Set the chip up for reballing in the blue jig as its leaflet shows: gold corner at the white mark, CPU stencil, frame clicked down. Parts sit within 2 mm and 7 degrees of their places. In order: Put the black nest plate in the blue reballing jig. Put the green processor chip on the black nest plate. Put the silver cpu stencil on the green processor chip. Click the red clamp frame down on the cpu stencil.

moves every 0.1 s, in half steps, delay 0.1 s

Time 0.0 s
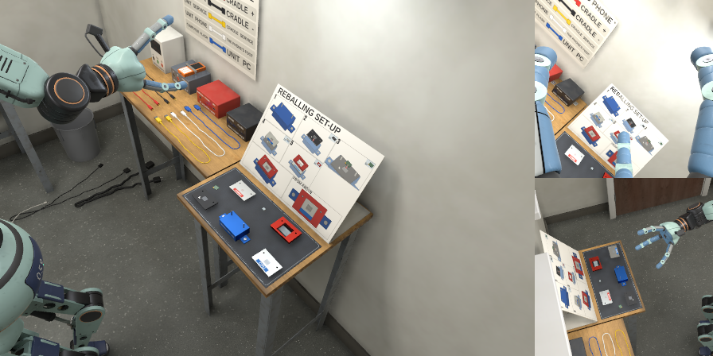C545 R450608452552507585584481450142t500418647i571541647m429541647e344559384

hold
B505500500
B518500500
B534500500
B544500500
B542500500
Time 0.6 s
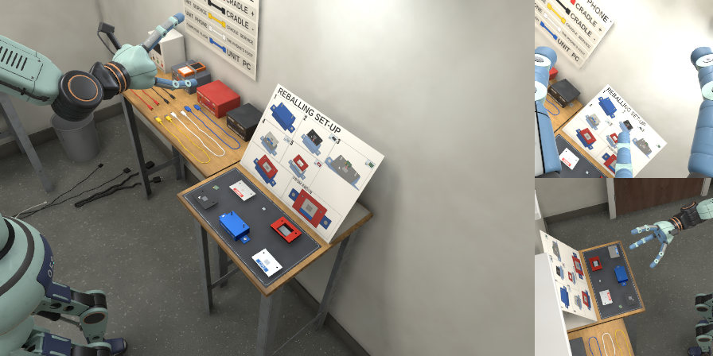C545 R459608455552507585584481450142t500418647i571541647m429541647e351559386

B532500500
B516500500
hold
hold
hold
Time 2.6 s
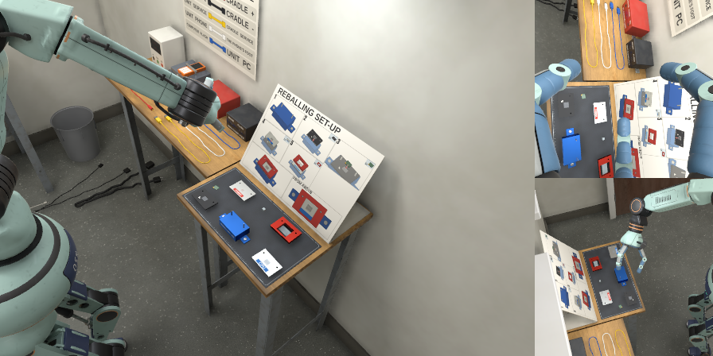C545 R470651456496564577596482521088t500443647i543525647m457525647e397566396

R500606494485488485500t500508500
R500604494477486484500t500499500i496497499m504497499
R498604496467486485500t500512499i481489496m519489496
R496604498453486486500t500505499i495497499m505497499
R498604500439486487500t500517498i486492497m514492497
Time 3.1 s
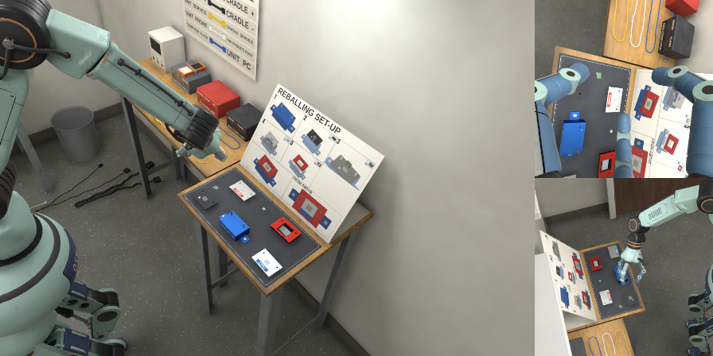C545 R470681454496580560589476538064t500454646i532518645m468518645e408572401

R500600502433488489500t500498501i510506502m491506502
R502598504433492491500t500496501
R502584506446496494500m489506502
R502570504460498495500
R500548500474498496500m498501500
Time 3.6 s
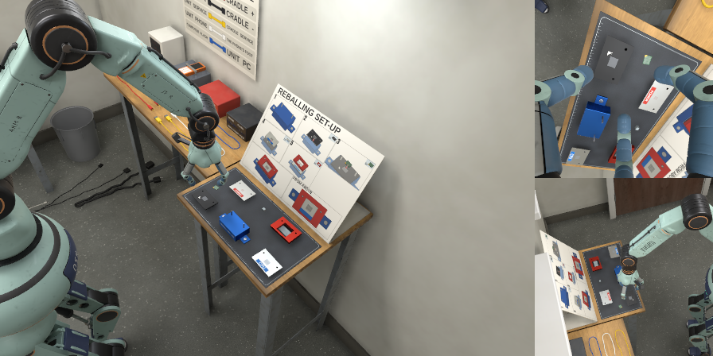C545 R470707453499600509583496555074t500455647i539523647m462522647e417581416

R500530500486500499500
R500512500
R500504500498500500500
hold
hold
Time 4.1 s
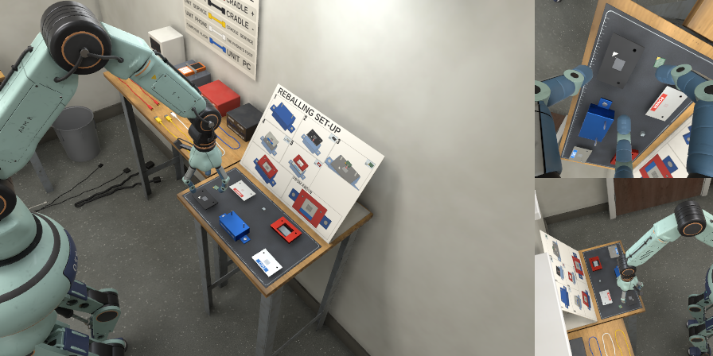C545 R470713453500600500583500556076t500454647i540523647m460523647e420586422

R498508500500498500500
R498518500500494500500
R500530502500490500500
R500538504500486500500
R498540504498488498500
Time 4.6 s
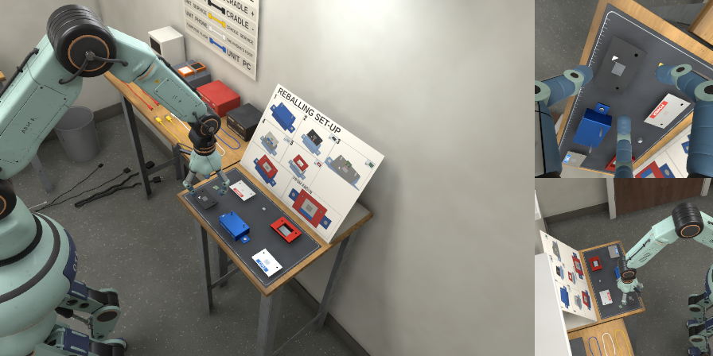C545 R470718453499600500580501560076t500454647i540523647m460523647e422588423

R498536504
R500528502500498500500
R500520500
R500516500
R500510500
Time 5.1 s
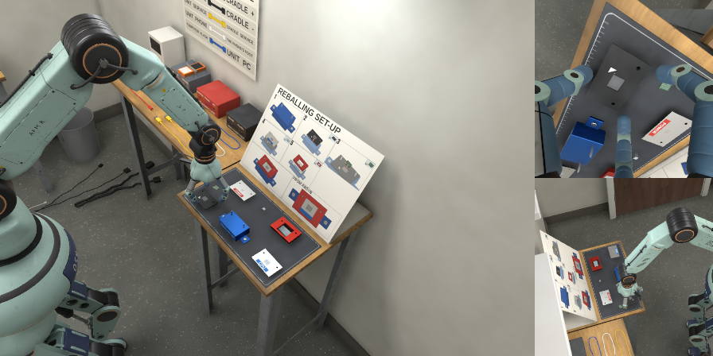C545 R470726454500600499577501564076t500454647i540523647m460523647e426593426

hold
hold
Rt500506500i495497500m505497500
Rt500512500i490494500m510494500
Rt500512500i490494500m510494500
Rt500511500i489494500m511494500
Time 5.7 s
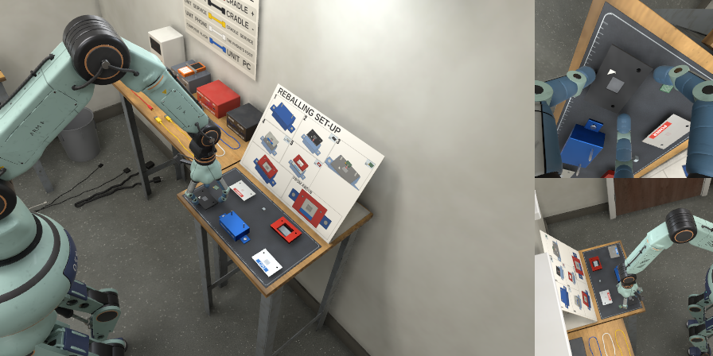C545 R470727454500600499577501564066t500460647i536521647m464521647e426594426

Rt500502499i498499499m502498499
Rt500505498i496497498m504496498
hold
hold
Rt500502499
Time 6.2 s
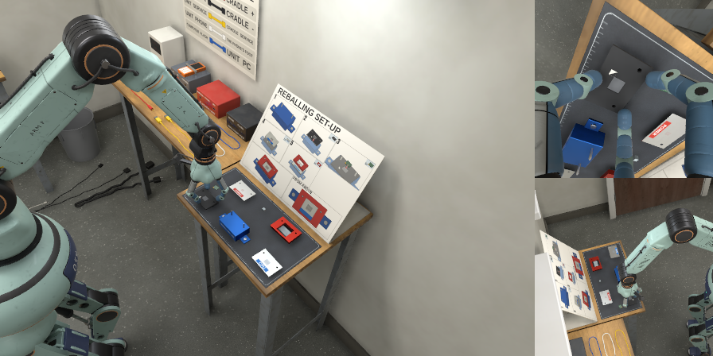C545 R470727454500600499577501564052t500466646i529518646m471518646e426594426

hold
hold
R500496500
R500488500
R502474498m502498499
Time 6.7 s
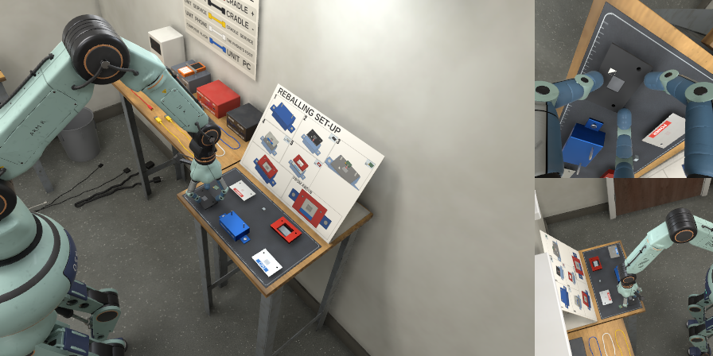C545 R470726454500600499577501564050t500467645i528517645m471517646e426594426

R507464493
R522462478
R537466463
R550476448498498502500
R561488439
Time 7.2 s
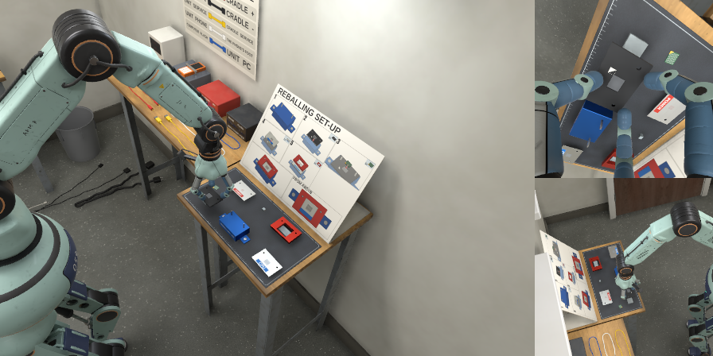C545 R475717448500600499577501564050t500466645i528517645m472517645e424589421

R565496435
R561498439498500502500
R550498448
R537500461
R524500474
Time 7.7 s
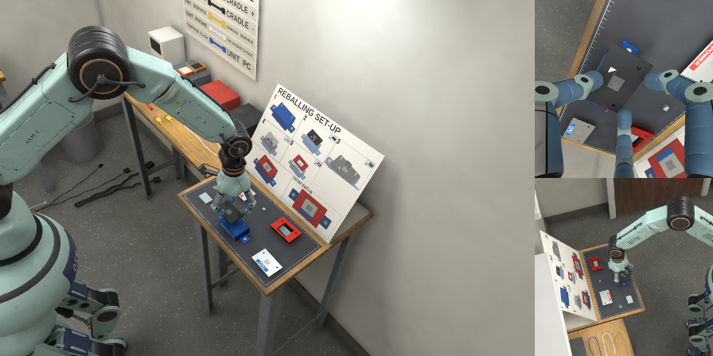C545 R491716432498600498576503565050t500466645i528517645m472517645e431593413

R515500483
R507502493
hold
hold
hold
R502502498502500502500
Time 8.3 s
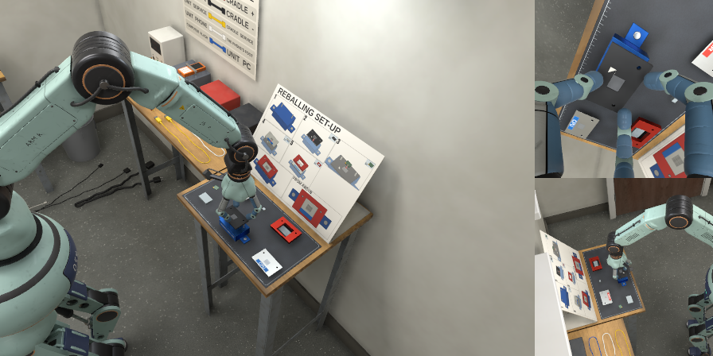C545 R494716428498600498576503564050t500466645i528517645m472517645e433595411

R504504496502502504500
R502506496
R500508498
R500512500
R500516500
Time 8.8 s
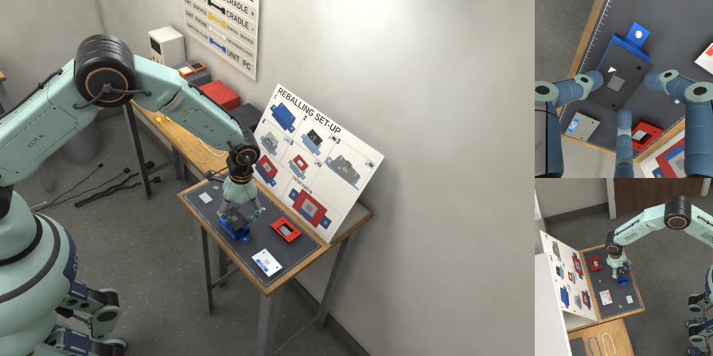C545 R494718428497600498577504564050t500466645i528517645m472517645e434596411

R500516500
R500516500
R500512500
R500508500
hold
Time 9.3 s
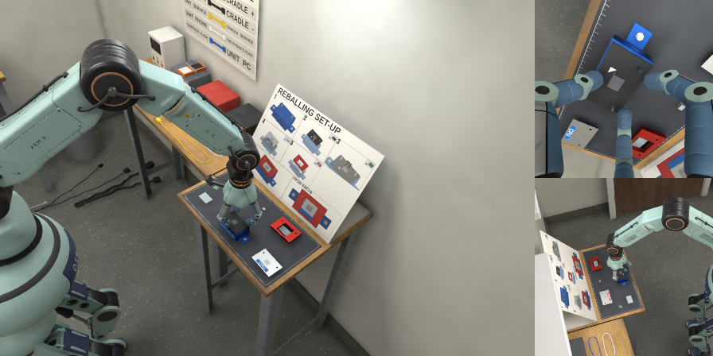C545 R494722428496600498577504564050t500466645i528517645m472517645e436598411

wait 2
Rt500501500i500499500m501499500
Rt500497501i503501501m497501501
Rt500493501i507503501m493503501
Rt500492501i508504501m492504501
hold
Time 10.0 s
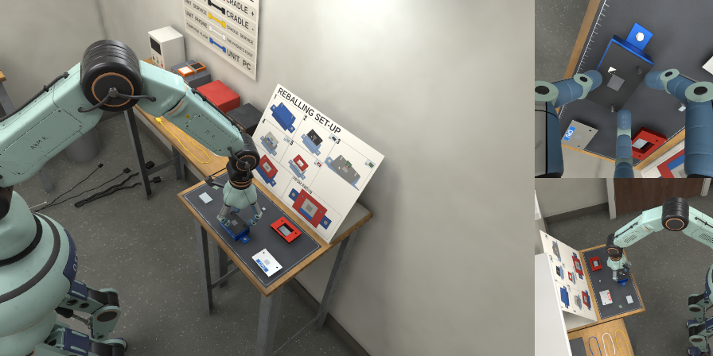C545 R494722428497600498577504564055t500464646i530518646m470518646e436598411

hold
hold
hold
R500498500t500494500i505503500m495503500
R500494500
R500484500
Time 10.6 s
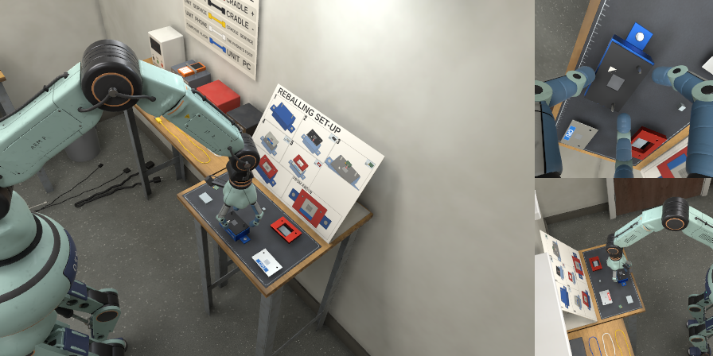C545 R494722428497600498577504564072t500455647i538522647m462522647e436598411

R500472500
R500470500i501501500m499501500
R500476500
R500484500
hold
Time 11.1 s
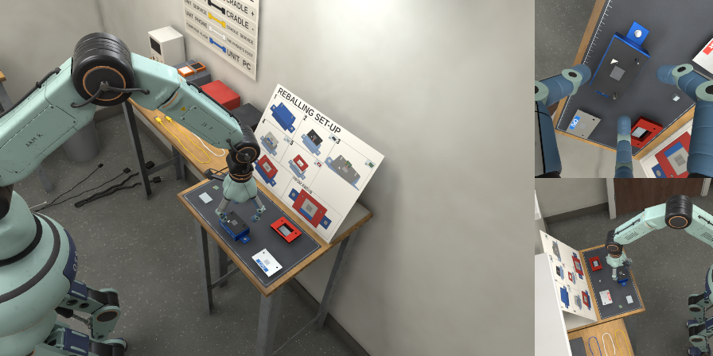C545 R494715428497600499577503564078t500452647i541524646m459524646e434595411

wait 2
Rt500498501i502501501m498501501
Rt500490502i509505502m491505502
Rt500479502i520511502m480511502
Rt500474500i525515500m475514500
Rt500478499i522512498m478512498
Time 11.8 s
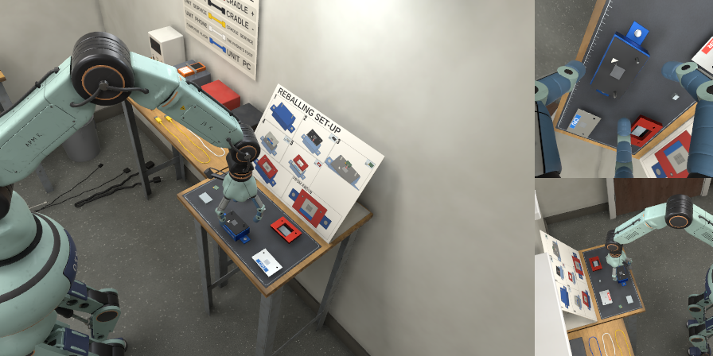C545 R494715428497600498577504564099t500442649i549529649m451529649e433595411

Rt500486498
Rt500492498
hold
Rt500499500
R498500504t500513500i490495500m510494500
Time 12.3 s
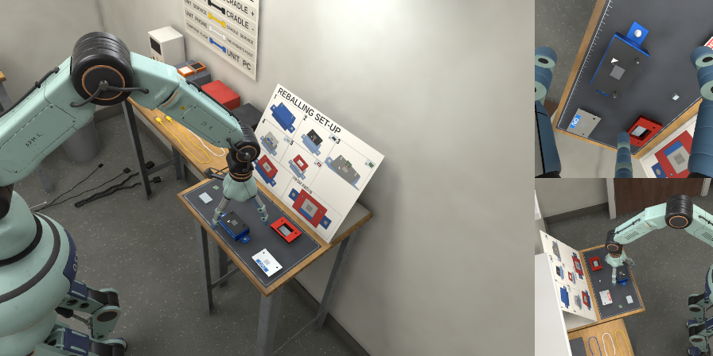C545 R494715428497600498577504564142t500418647i571540647m429541647e433595411

R495500508t500513500
R493500515500504500500t500510499i491495499m509495499
R488500527500506500500t500506499i492495499m508496499
R479500538500508500500t500506500i491495500m509495500
R472498552500512498500t500506500i490494500m510494500
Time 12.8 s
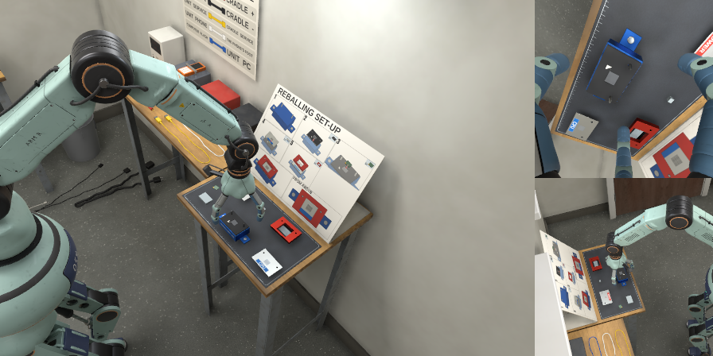C545 R492715431497600498578504562120t500431647i559534647m441534647e433594412

R469498560500514498500t500506500i490494500m510494500
R467500564502514498500t500507500i490494500m510495500
R467502566502514498500t500507500i490494500m510494500
R467502566500516498500t500508500i490494498m510494498
R465506565500516500500t500508500i490494494m510494494
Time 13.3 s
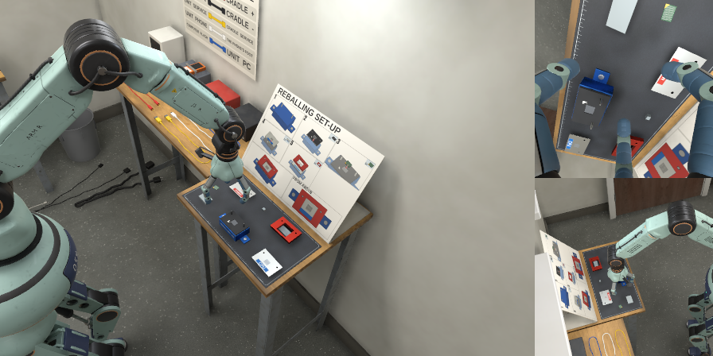C545 R484715448498600499586502552091t500442647i544525647m456526647e428593420

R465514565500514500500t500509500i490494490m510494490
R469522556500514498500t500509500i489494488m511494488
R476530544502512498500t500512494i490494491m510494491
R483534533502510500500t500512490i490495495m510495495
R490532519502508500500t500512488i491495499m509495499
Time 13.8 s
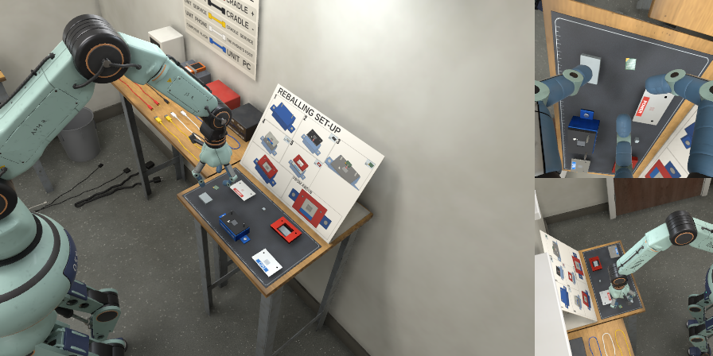C545 R476720464500600499592501539055t500456646i527515634m473516634e426595429

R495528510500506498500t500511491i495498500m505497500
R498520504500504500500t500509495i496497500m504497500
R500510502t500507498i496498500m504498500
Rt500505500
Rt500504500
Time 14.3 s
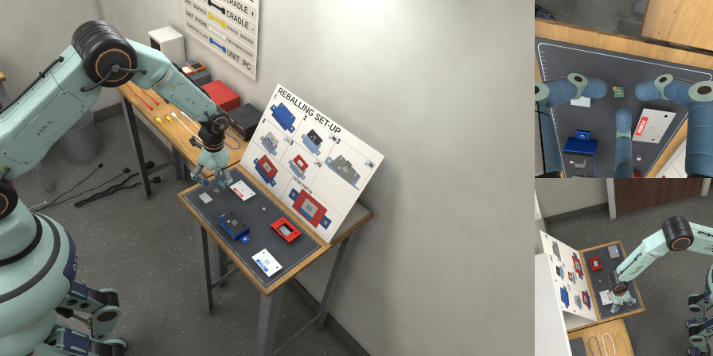C545 R474726467499600499594501535030t500473633i518511633m482510633e427599432

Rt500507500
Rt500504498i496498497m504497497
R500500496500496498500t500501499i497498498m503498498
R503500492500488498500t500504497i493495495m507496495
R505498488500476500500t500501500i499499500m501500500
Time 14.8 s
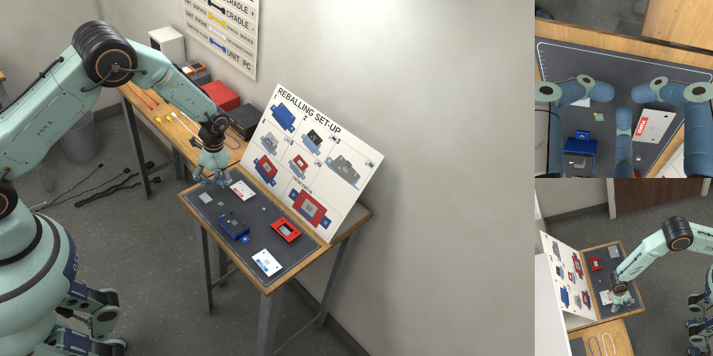C545 R474726466500600499593500536019t500480632i514508631m486508631e427599432

R505498482500460502500t500504499i496498498m504498498
R508500477500442500500t500500502i505503503m495503503
R510500471500430500500
R513500469500426500500
R513500469500426500500
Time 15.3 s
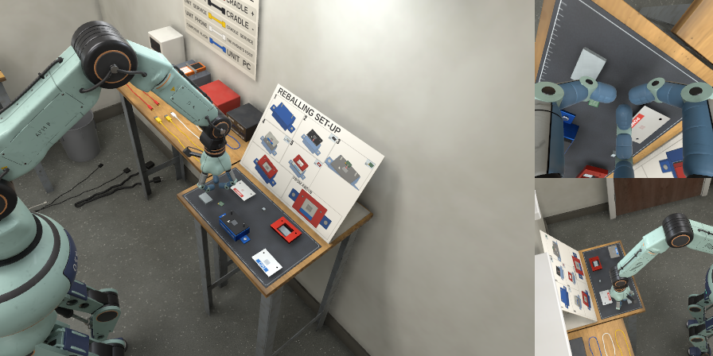C545 R476726461500600500570500572017t500482632i514508631m486508631e428598429

R510500471498432500500
R510500477498444500500
R507500483500456500500
R503500488500472500500
R500500494500486500500
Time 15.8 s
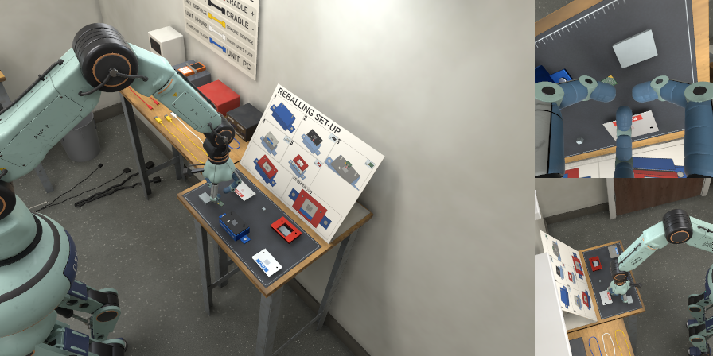C545 R479726454500600499519501598021t500482632i516509632m484509632e430597425

hold
hold
R505500492500504500500
R507500485500506500500
R507500485500506500500
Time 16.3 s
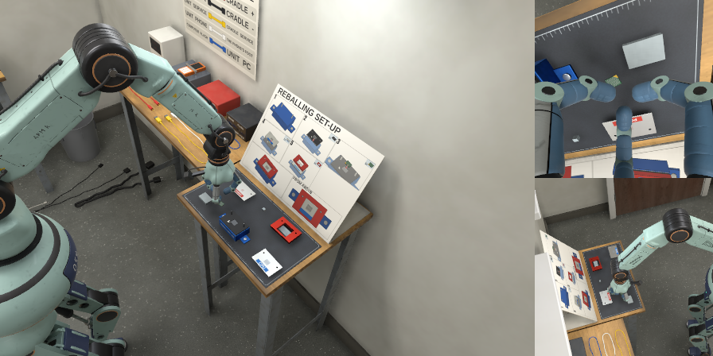C545 R479726452500600499513501599021t500482632i516509632m484509632e430597424

R507500487500504500500
R505500490
hold
hold
hold
